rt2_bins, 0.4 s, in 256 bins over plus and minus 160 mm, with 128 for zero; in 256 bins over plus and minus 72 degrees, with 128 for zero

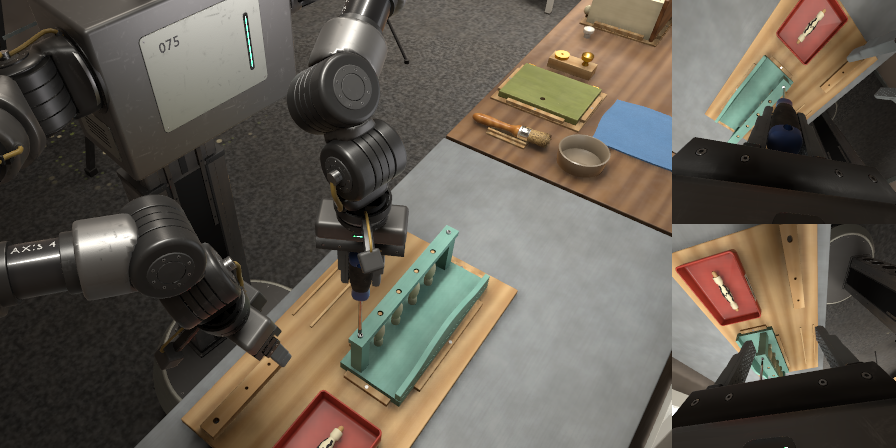R 461 -209 203, -4 31 -95, -99 -13 0, 84. L 526 -67 281, 0 0 -100, -80 -60 0, 32. Base. Camera 860 -433 925, -49 47 -74, 71 71 -2

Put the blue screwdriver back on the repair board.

0 128 129 128 128 128 128 130 118 145 139 118 131 164 255 128 128 128
